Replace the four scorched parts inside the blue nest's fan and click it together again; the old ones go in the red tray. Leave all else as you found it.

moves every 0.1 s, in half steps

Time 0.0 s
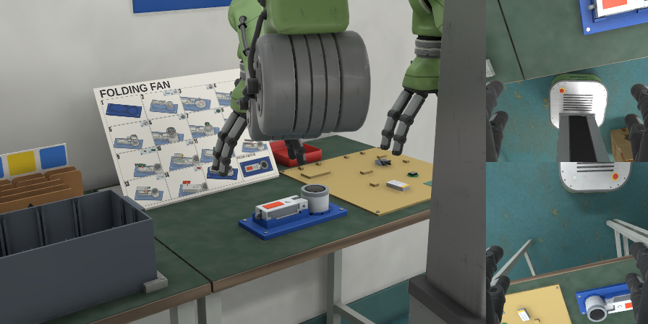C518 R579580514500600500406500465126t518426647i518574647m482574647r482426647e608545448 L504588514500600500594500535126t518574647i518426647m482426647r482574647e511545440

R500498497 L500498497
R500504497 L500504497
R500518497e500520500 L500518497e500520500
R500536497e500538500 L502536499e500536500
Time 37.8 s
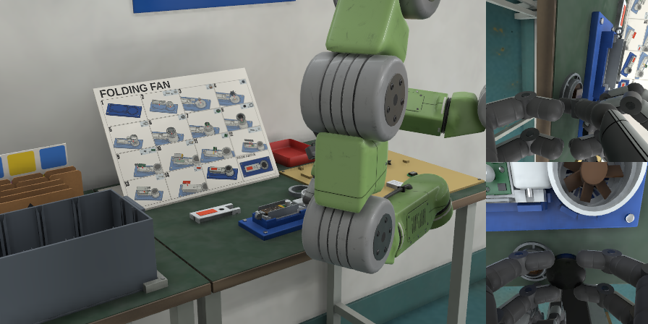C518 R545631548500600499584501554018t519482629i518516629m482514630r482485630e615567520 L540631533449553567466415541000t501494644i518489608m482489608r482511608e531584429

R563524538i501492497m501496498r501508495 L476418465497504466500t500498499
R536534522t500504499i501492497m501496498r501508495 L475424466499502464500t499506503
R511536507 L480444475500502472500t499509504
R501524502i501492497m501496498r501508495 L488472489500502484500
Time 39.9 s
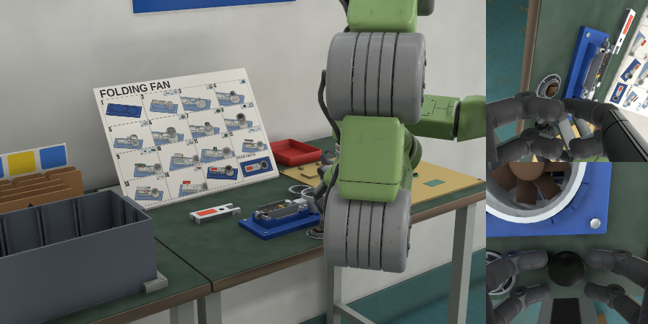C518 R551635552500600500584500554033t519475630i518525631m482524631r482476631e619567517 L534617528468568566443431545000t500500647i518489608m482489608r482511608e533576413

R501438520490522501500 L470468551487496456500
R502428540482542500500 L464460564485496445500
R500428562474562501500e453492531 L468460558487498451500
R500434578469576500500 L476470543491500464500
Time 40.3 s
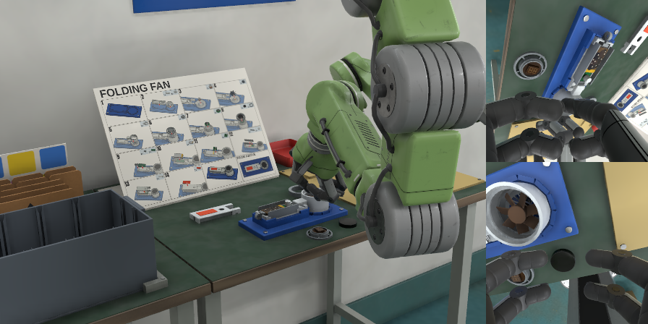C518 R552621561496599486597507522034t519475630i518525631m482524631r482476631e614564520 L529610540492581558423458548000t500500647i518489608m482489608r482511608e549580429

R498442579466578500500 L487486522495500481500
R501448570469570500500
R503460550479554499500 L500500497
R503472531487538500500 L502500496500500500500
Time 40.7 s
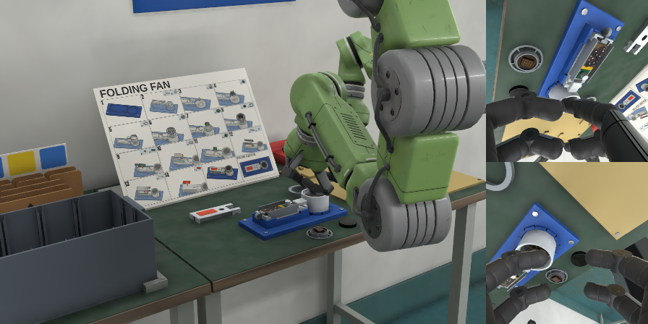C518 R551612574487595471597507478034t519475630i518525631m482524631r482476631e606561531 L527609542497582557421463549000t500500647i518489608m482489608r482511608e549581435

R503486516493520501500
R501494504497506500500
R499500498
hold
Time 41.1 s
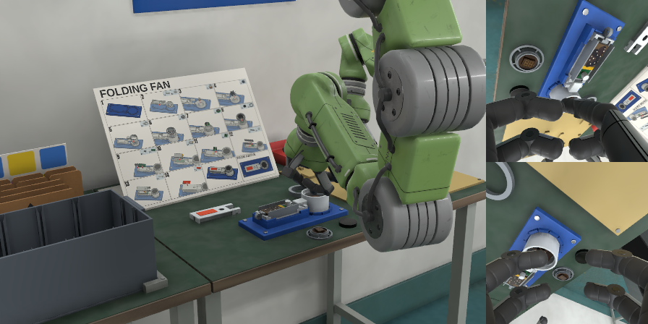C518 R551610576484594469595506469034t519475630i518525631m482524631r482476631e605561533 L528609542497582557421463549000t500500647i518489608m482489608r482511608e549581435

hold
hold
L502498496
R502498496
hold
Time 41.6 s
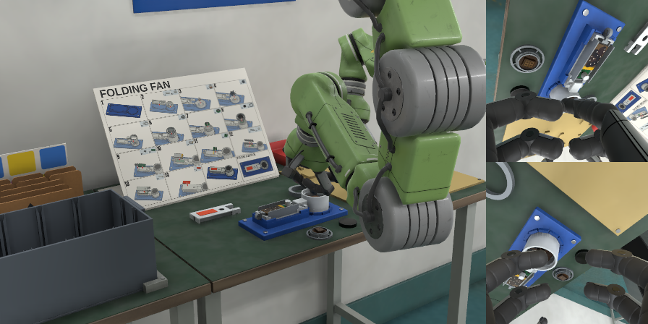C518 R551610575484594469595506469034t519475630i518525631m482524631r482476631e605561533 L528609541497582557421463549000t500500647i518489608m482489608r482511608e549581435

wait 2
Rt500498502i500501502m500502502r500498502
Rt500488510i500512510m500512510r500488510
Rt500471516i500530516m500530516r500470516
Rt499459514i500538514m500538514r500462514
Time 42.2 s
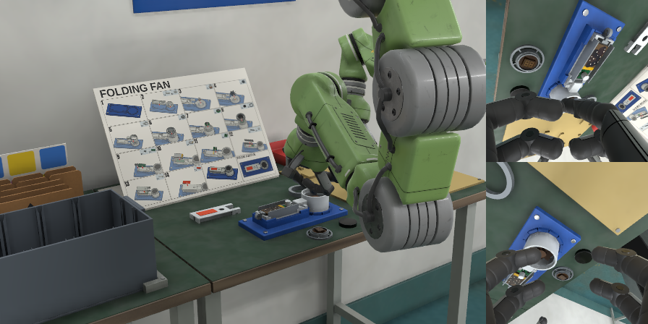C518 R551610575484594469595506469048t519468637i518532637m482531637r482469637e606561533 L528609541497582557421463549000t500500647i518489608m482489608r482511608e549581435

Rt499467506i500532506m500533506r500467506
Rt500479500i500522500m500522500r500478500
Rr500489499
Rt500496499m500505499
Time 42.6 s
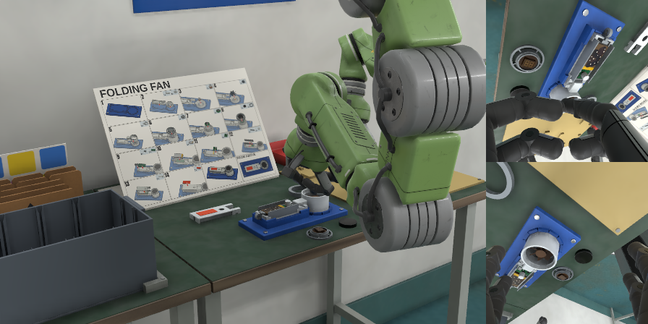C518 R551610575484594469595506469126t518428647i518571647m482571647r482429647e606561533 L528609541497582557421463549000t500500647i518489608m482489608r482511608e549581435

hold
R490506503496506501500t500508500i500494500m500494500r500507500 L504500507497502497500
R471516509486514502500t500513500i500488500m500488500r500512500 L508504522493502495500
R457524515477520501500i500489500m500488500r500511500 L512508542487502490500
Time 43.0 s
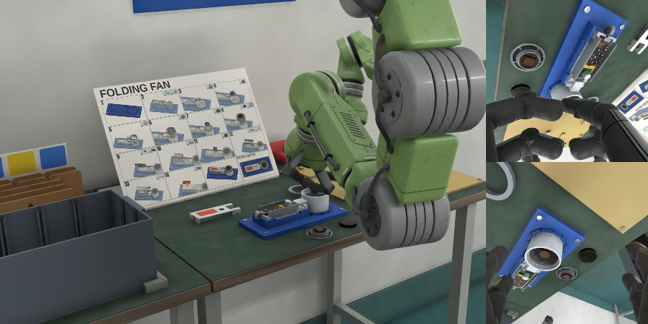C518 R549611576483593467594505467124t518431647i518570647m482570647r482430647e604562535 L528609542499583556421465550000t500500647i518489608m482489608r482511608e548581438

R453526516477522501500t500508499i500489499m500489499r500511499 L516514560483504486500
R463520512483516501500t500505500i500489500m500489500r500511500 L518514571480506483500
R484510506491508502500t500505500i500489500m500488500r500511500 L519516573480506483500
Rt500505500i500488500m500488500r500512500 L518520566483504486500
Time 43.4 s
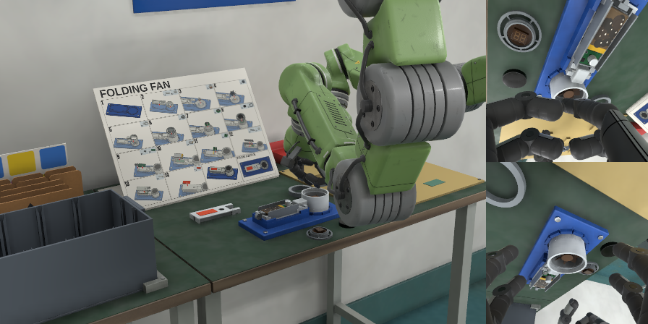C518 R541616579478587456589499455095t518443647i518554647m482553647r482447647e599564543 L532613557510590543419482556000t500500647i518489608m482489608r482511608e543581458

Rt500507500i500489500m500490500r500510500 L517534551488504489500
Rt500508500i500496500m500495500r500505500 L512542537492502494500
R500498497t500508500i500496500m500497500r500504500 L505540522
Rt500502500i500499500r500501500 L502528512
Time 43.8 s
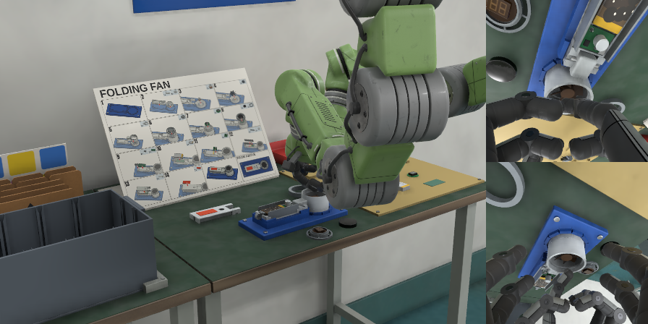C518 R541616578477587456589500454077t518452647i518545647m482544647r482455647e599564542 L535621566516592537420490559000t500500647i518489608m482489608r482511608e541580469

Rt500510500i500478497m500478497r500522497
Rt500499500i500499500m500499500r500501500
Rt500501500i500499500m500500501r500501500
Rt500500499i500509501m500510501r500490501
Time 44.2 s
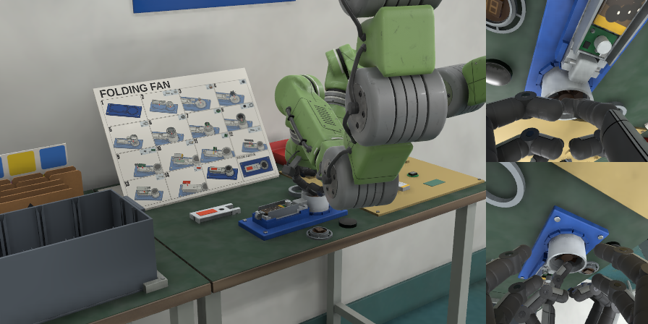C518 R541616578477587456589500454067t518455647i518538647m482538647r482462646e599564542 L535623566516592537420490559000t500500647i518489608m482489608r482511608e541581469

Rt500502500i500505500 L500500497
R498506494
R494520487
R490532482m500501500
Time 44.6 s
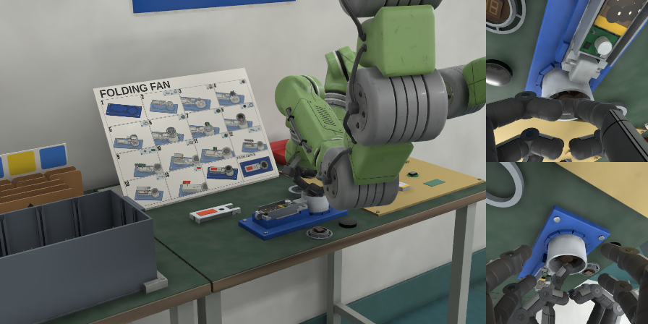C518 R540618577478587456589500454070t518457647i518543647m482542647r482457647e599565542 L535623566516592537420490559000t500500647i518489608m482489608r482511608e541581469

R489540478
R491540479
R492536481
R494526487
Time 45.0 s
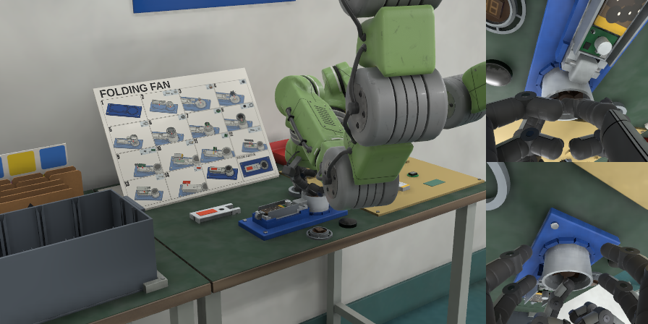C518 R538626574478587456589500454070t518457647i518543647m482543647r482457647e599569540 L535623566516592537419490558000t500500647i518489608m482489608r482511608e541581469

hold
hold
hold
hold
Rt500505500i500494500m500494500r500505500
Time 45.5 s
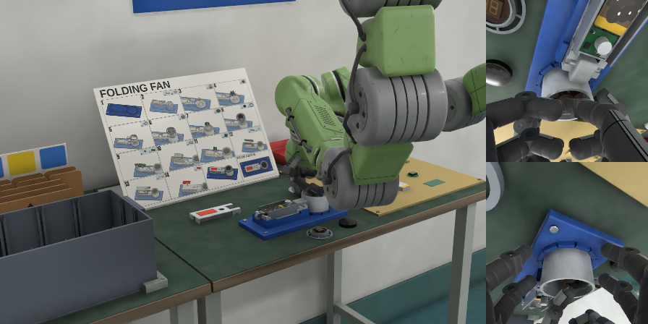C518 R538628573477587456589500454070t518457647i518543647m482543647r482457647e599570539 L535623566516592537420490558000t500500647i518489608m482489608r482511608e541581469

Rt500511500i500489500m500489500r500511500
Rt500512500i500488500m500488500r500512500
Rt500506499i500492499m500492499r500508499
Rt500520494i500471491m500469491r500531491
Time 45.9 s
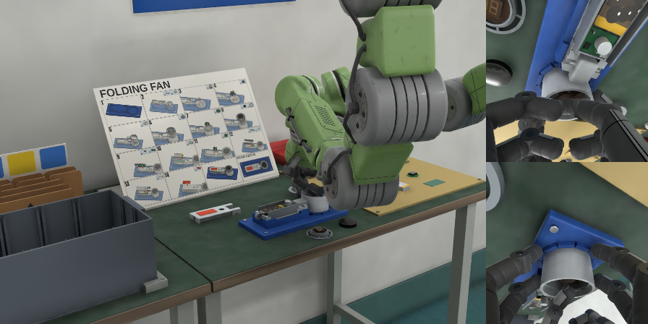C518 R538628573477587456589500454048t518468647i518532646m482536647r482464647e599570539 L535623566516592537420490558000t500500647i518489608m482489608r482511608e541581469

R500500497t500535484i500451474m500447473r500553473
Rt500541477i500446462m500437458r500563458
Rt500485505i500521508m500495500r500505500
Ri500529513m500495501r500505501
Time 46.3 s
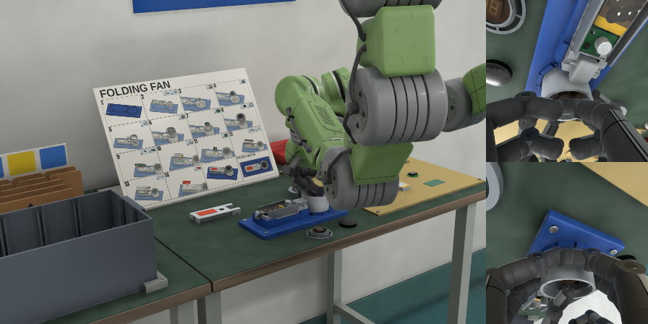C518 R538628573478587456589500454000t518491638i518501634m482534646r482466646e599570539 L535623566516592537419490558000t500500647i518489608m482489608r482511608e541581469

Rt500480508i500529512m500493501r500507501
Ri500518505m500491500r500509500
Ri500511502m500490499r500510499
Ri500503500m500489498r500511499
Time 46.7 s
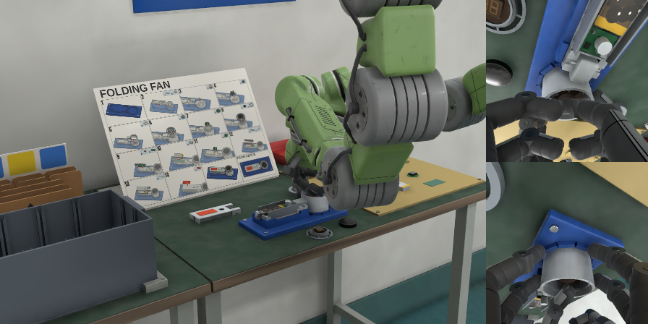C518 R538628573477587456589500454043t518471647i518529647m482535648r482464648e599570539 L535623566516592537420490559000t500500647i518489608m482489608r482511608e541581469

Ri500499499m500488498r500513498
Rm500487497r500514498
Rm500486498r500515498
Rm500485497r500516497
Rt500505500i500495500m500496499r500505499 L500500497
Rm500498499r500502499 L500506497
Rt500505500m500498499 L500510497
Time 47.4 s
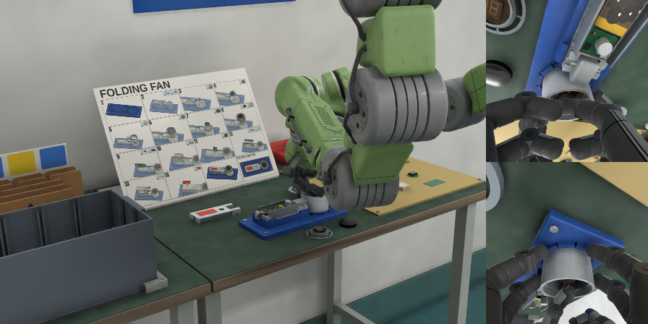C518 R538628573477587456589500454037t518474647i518527646m482536647r482464647e599570539 L535623566516592537420490559000t500500647i518489608m482489608r482511608e541581469

Rt500505500i500495500m500499499r500501499 L500512500
R502496499t500506498i500492498m500490498r500510498 L502514499
R500494500t500524490i500465485m500462487r500539487 L502516496
R500490500t500540476i500446462m500441466r500560466 L502518496499500498500t501503502
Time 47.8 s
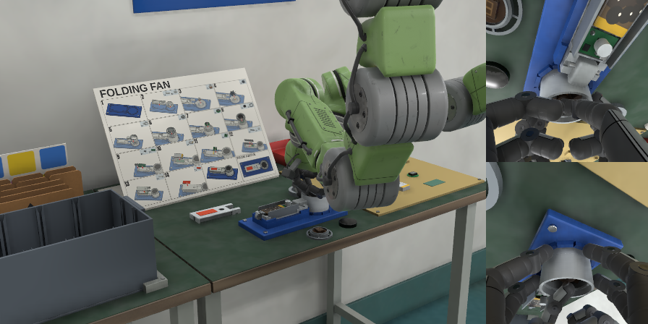C518 R538627573478587457589500454017t519484644i518517644m482534646r482464647e599570539 L534624567516591538420489558000t500497645i518489608m482489608r482511608e541581469

R499488498t500538471i500448454m500435453r500567452 L502520496t501504502
R499484498t500525481i500465470m500437456r500565455 L503522495t501505503
R500480500i500466472 Lt501507504
R502488499t500525481i500465471m500437455r500565454 L504524492
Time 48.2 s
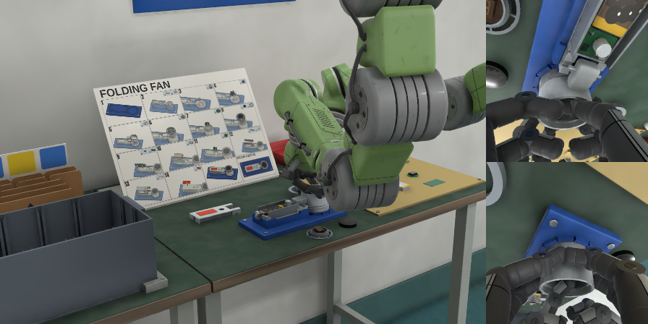C518 R538625573478587457589500454000t519494639i518503637m482533646r482465646e599570539 L534624567516591539419489558000t500496645i518489608m482489608r482511608e541581469

Rm500436454 Lt501508504
Lt501508504
L503524495t501509505
Lt501510505
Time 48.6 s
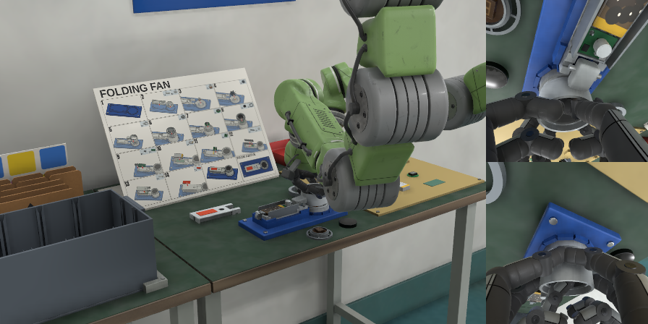C518 R538625572478588457589500454000t519494639i518503637m482533646r482465646e599569539 L534624567516591539419489558000t500497645i518489608m482489608r482511608e541581469

R500500500500500500500
Lt501511505
hold
Ri500465470 Lt502511505
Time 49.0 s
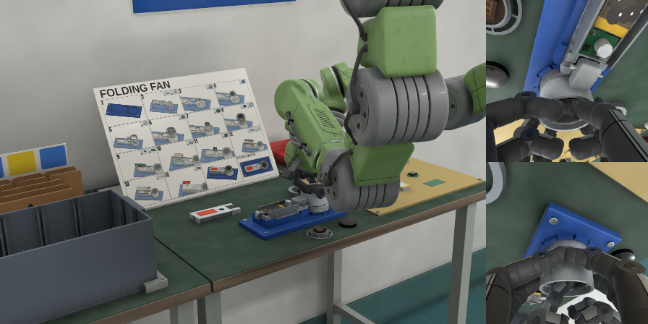C518 R538625572478588457589500454000t519494639i518503637m482533646r482465646e599569539 L534624567516591539420489558000t500498646i518489608m482489608r482511608e541581469

R500500500500500500500 Lt502512505
Lt502512506
Lt502512506
Rt499524480i500466470 Lt502512506
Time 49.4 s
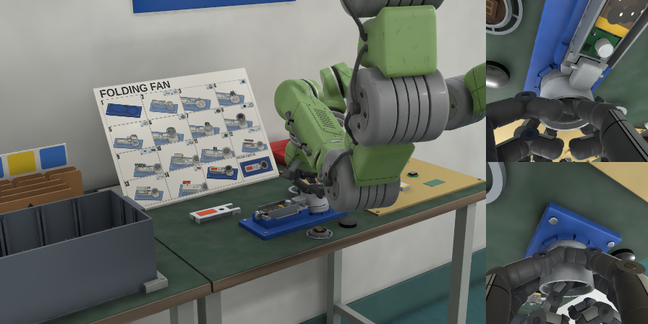C518 R538625572479588457589499454000t519494639i518503637m482533646r482465646e599569539 L535624567516591539420489558000t500499646i518489608m482489608r482511608e541581469

Rt499523482i500468472m500437456r500565456 L501520494t502512506
Rt500512491i500480486m500447472r500555472 L499502496t502512506
Rt500491503i500507504m500472493r500530493 L494480490496502501500
Rt500476507i500526509m500492500r500510500 L483450473495506504500t503510504
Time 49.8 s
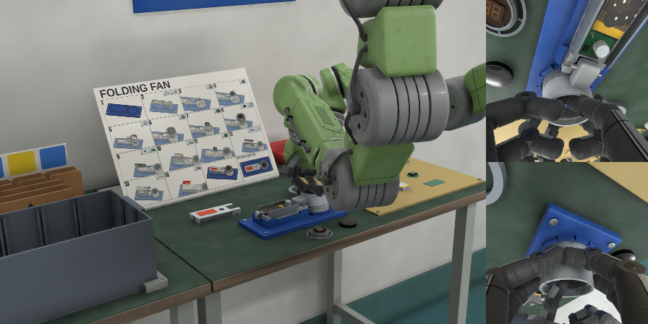C518 R538626573479588457589499454000t519490640i518504639m482534647r482465647e599570539 L533621565516592537420490559004t501509651i518489608m482489608r482511608e541581469

Rt500477506i500529509m500493500r500509500 L472428451495514509500t501502501
Rt500484504i500523506m500491499r500511499 L454434423488526517500t499492497
R500494497t500496501i500509502m500489499r500513499 L440452407484538524500t498490495
R497478503i500501501m500487499r500514499 L432464406481548527500t499492496
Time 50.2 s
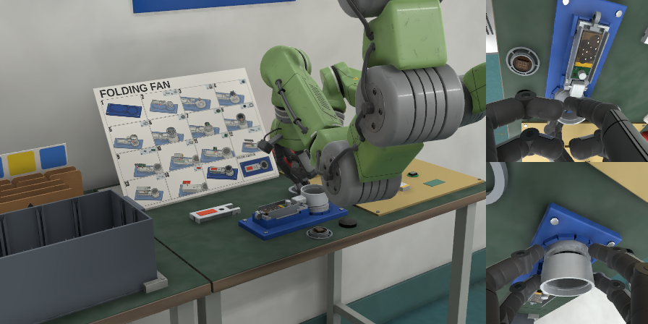C518 R537625573479588457589499454044t519470646i518530647m482535648r482465648e599569539 L523609549510596527436486575000t500502648i518489608m482489608r482511608e540577465

R483462511504500499500i500499500m500486498r500516497 L431470414478560526500
R452464527512500495500t500501501i500498500m500484498r500517497 L432480434478576524500
R422476541521500491500m500482497r500518497 L436488452477588519500
R403490549524500488500t500501500m500480496r500519496 L442494462477594516500t500499500
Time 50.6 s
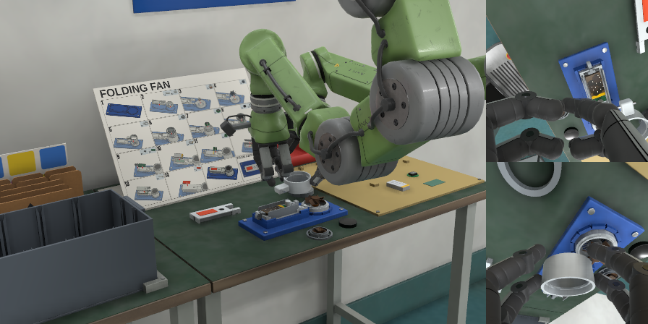C518 R526619580483593466589500454041t519471647i518529647m482535648r482466648e592566544 L509605536505600508488492599000t500501647i518489608m482489608r482511608e538568464

R402506551522500489500t500501500i500499500m500479496r500520496 L450496469480594517500
R419538544m500478495r500522495 L462500480489596512500
R443562532507502499500t500501500i500499500m500476494r500523494 L473502486495598507500
R472564516m500475494r500524494 L482502494498594501500
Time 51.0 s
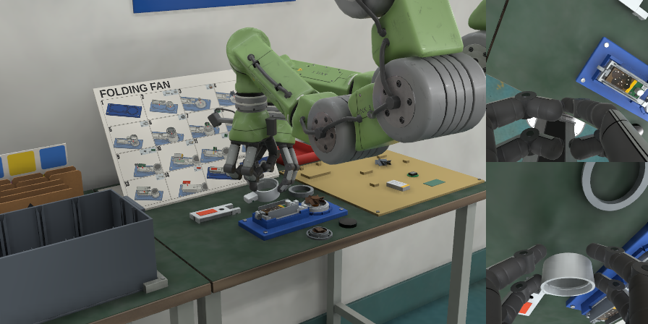C518 R511628588487595473589499454040t519472647i518528647m482535648r482466648e577562553 L501606532500600500555500584000t500500647i518489608m482489608r482511608e537561466

R493546504m500474493r500526493 L487502500500584500500
R502526499m500472493r500527493 L493502501501564502500
R503508497501500502500m500471492r500528492 L496500498501542502500
R503502497m500470491r500529491 L499500498500520500500e498504504
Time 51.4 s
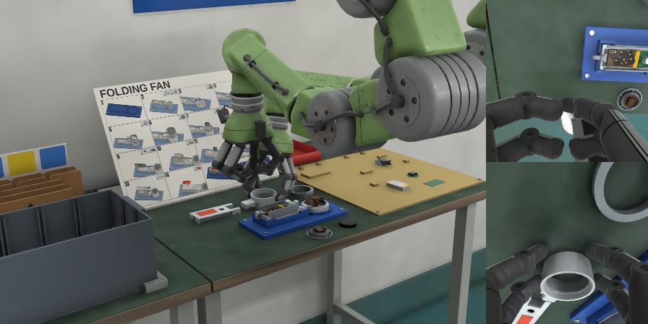C518 R510632589486596474589500454039t519472647i518527647m482535648r482466648e576563554 L499606533500600500584500555000t500500647i518489608m482489608r482511608e536558466

Rm500469491r500530491 L499500498500506500500
Rm500468490r500532490
Rm500466489r500533489
Rt500495500i500505500m500471490r500529490
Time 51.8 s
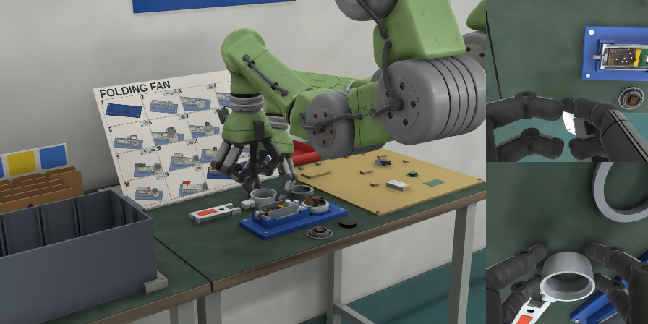C518 R510632589486596474589500454039t519472647i518528647m482534648r482466648e576564554 L499606533500600500584500554000t500500647i518489608m482489608r482511608e536559466

Rt500490500i500512500m500476492r500523492
Rt500485500i500521499m500482494r500517494
Ri500521499m500484495r500515495
Ri500518499m500486496r500514496
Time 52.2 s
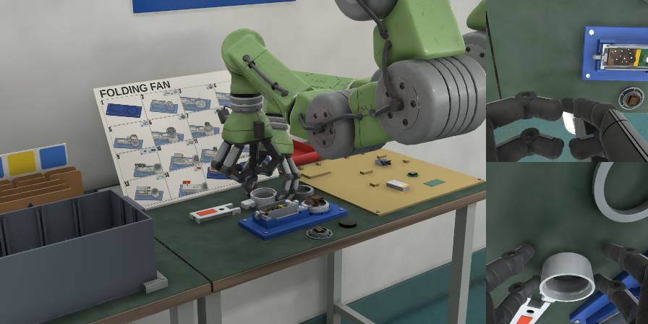C518 R510632588487596474589500454072t519458647i518546646m482534646r482465646e576564554 L499606533500600500584500554000t500500647i518489608m482489608r482511608e536559466

Ri500512499m500488497r500512497
Ri500506499m500490497r500511497
Rt499499500i500496501m500491498r500509498
Ri500492501m500493498r500508498
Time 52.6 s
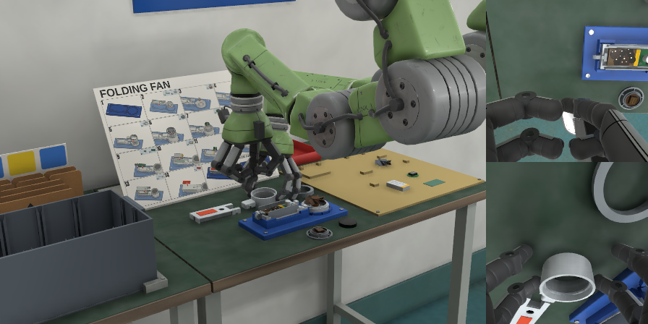C518 R510632588487596474589500454080t519457647i518553645m482535645r482465645e576564554 L499606533500600500584500554000t500500647i518489608m482489608r482511608e536559466

Ri500491501m500494499r500506499
Ri500492501m500496500r500504500
Ri500493500m500497500r500503500
Rm500499501r500501501
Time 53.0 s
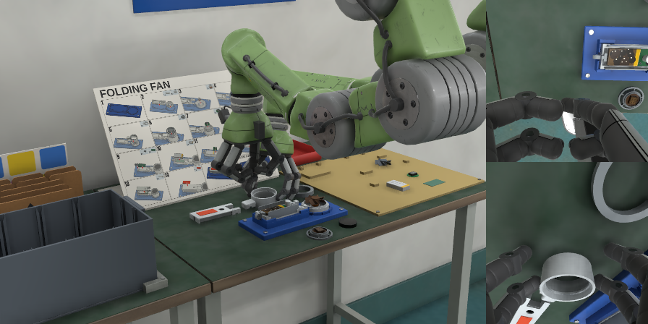C518 R510632589487596474589500454073t518456647i518545646m482536645r482464645e576564554 L499606533500600500584500554000t500500647i518489608m482489608r482511608e536559466

Ri500495500m500500501r500500501
Ri500496501m500502501r500499501
Rm500503501r500498501
Rm500505500r500496501
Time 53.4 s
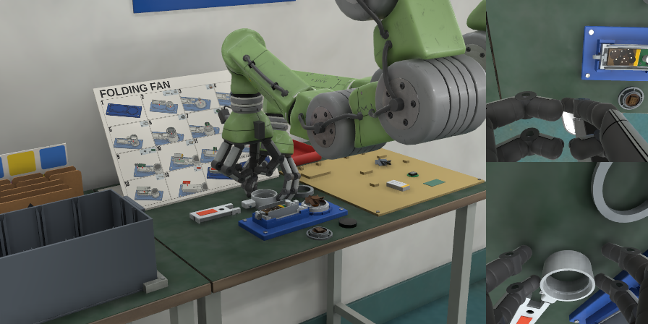C518 R511632589487596474589500454071t518456647i518544647m482538647r482462647e576564554 L499606533500600500584500554000t500500647i518489608m482489608r482511608e536559466

Rt501501500i500496500r500496500
Rt501498500i500499500m500507500r500493500
hold
Ri500501500
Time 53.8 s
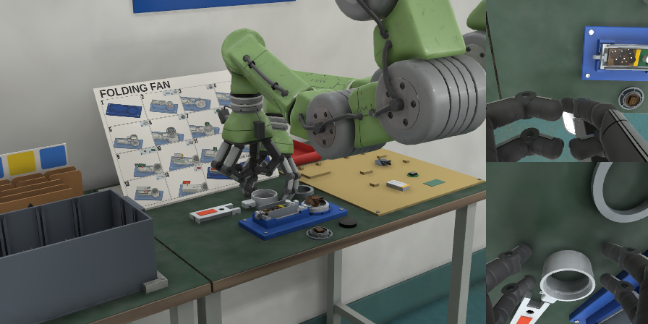C518 R510632589487596474589500454072t519455647i518544647m482544647r482456647e576564554 L499606533500600500584500554000t500500647i518489608m482489608r482511608e536559466

hold
Ri500501500
hold
Ri500502501
hold
Rt500499500i500503501m500501500r500499500
Rt500498500i500505500m500502500r500497500
Ri500506500
Rr500498500
Ri500506500m500501500
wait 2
Rt500499500i500505499m500501500r500499500
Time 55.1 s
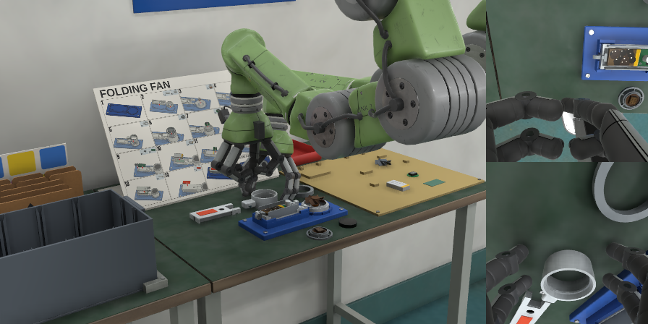C518 R510632589487596474589500454080t519453647i518549647m482547647r482452647e576564554 L499606533500600500584500554000t500500647i518489608m482489608r482511608e536559466

Rt500497500i500506499m500503500r500498500
hold
Rm500502500
hold
Ri500501500
Ri500500501
Ri500499501
Ri500498501 Lt501506502i500498506m500498506r500502506
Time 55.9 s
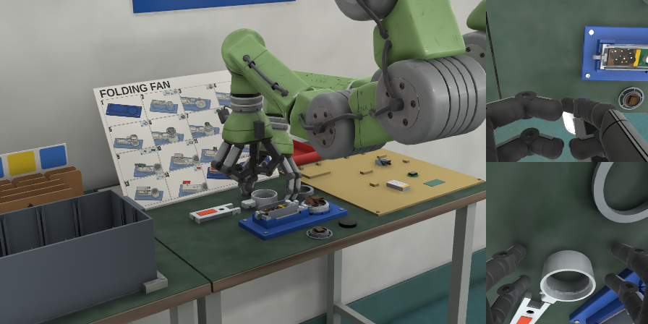C518 R510632589487596474589500454087t519450647i518553646m482550647r482451647e576564554 L499606533500600500584500554000t500500647i518489608m482489608r482511608e536559466

Lt505527506i500487525m500487525r500513525
Ri500497500 Lt510549506i500461538m500461538r500539538
Lt515559500i500444531m500444531r500556531
Ri500496500 Lt512549494i500451514m500451514r500549514
